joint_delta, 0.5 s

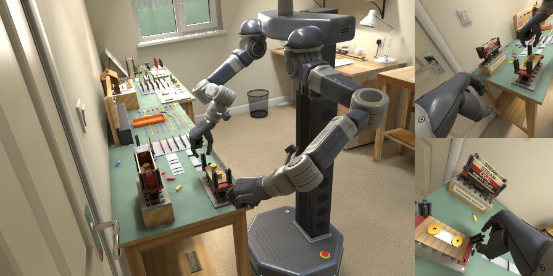R joints -6 58 -76 87 19 -97 83, 452 103 129, 0 1 -100, 100 -5 0, 15, tips 15 26 124, 15 68 125, 6 43 73, -10 40 64, -22 39 59. L joints 90 75 -96 61 137 -71 -70, 431 469 142, 5 -40 -92, -83 49 -25, 29, tips 16 -24 124, 23 -69 125, 6 -69 125, -10 -40 66, -22 -39 59. Torso joints 615. Base. Camera 692 1175 719, -22 -87 -43, -95 29 -11

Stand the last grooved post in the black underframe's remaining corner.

R559536531553541465449501t500500500i500499500m499501500r500500502l501500500 L500500500501500501500500t500500500i500501500m500500500r500500500l500500500 B500500500
